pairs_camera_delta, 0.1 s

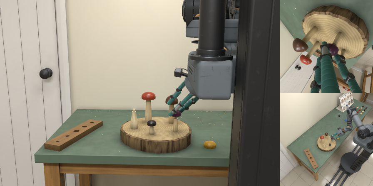R 133 59 1162, -47 58 67, 48 80 -36, 46. Base. Camera 1274, 0 -98 -22

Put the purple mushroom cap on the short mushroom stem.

position x=+0 y=+5 z=+1 grip=-40 | base forward=+0 left=+0 turn_left=+0.0
